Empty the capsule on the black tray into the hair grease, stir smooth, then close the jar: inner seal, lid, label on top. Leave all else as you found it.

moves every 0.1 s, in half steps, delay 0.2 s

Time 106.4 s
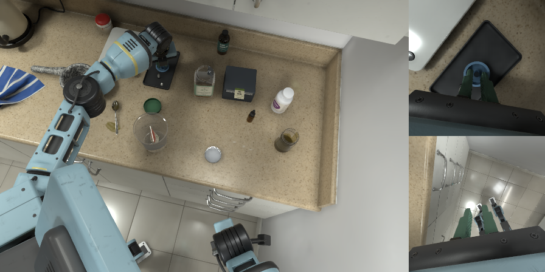C569 R527714248507600502531500405022e541626178 L469738415495598520596500527016e424678344

hold
hold
hold
hold
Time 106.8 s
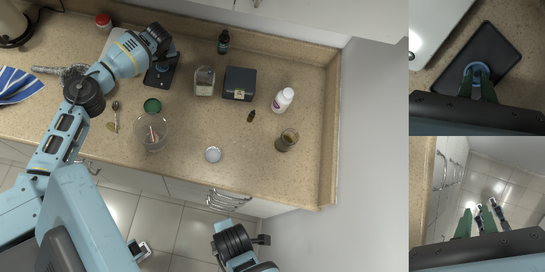C569 R527714248507600502531500405022e541626178 L469738415495598520596500527016e424678344

hold
hold
hold
hold
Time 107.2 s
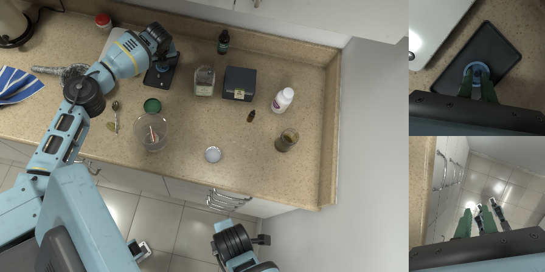C569 R527714248507600502531500405022e541626178 L469738415495598520596500527016e424678344

hold
hold
hold
hold
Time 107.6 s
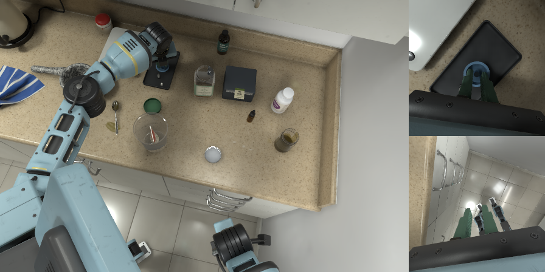C569 R527714248507600502531500405022e541626178 L469738415495598520596500527016e424678344

hold
L502506501
L502514501
L500516500
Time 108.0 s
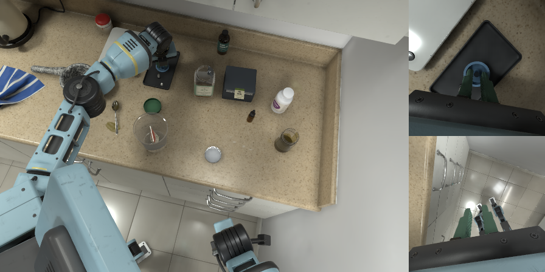C569 R527714248507600502531500405022e541626178 L469738415495598520596500527016e424679344

L500514500
L500510500
hold
hold
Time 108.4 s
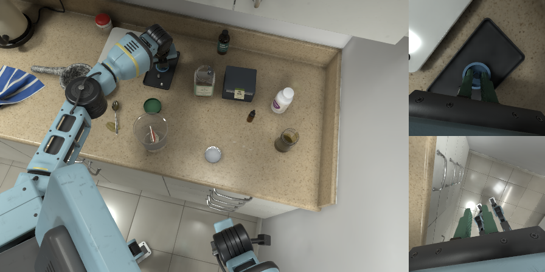C569 R527714248507600502531500405022e541626178 L469741415495598520596500527016e425680344

L500500500500500500495
hold
L500500500500500500497
hold
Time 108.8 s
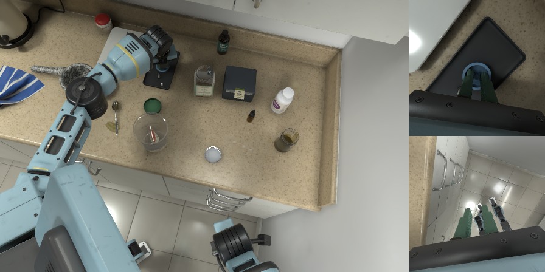C569 R527714248507600503531500405022e541626178 L469741415495598520596500527012e425680344

L500500500500500500497
L500500500500500500497
L500500500500500500497
L500500500500500500497
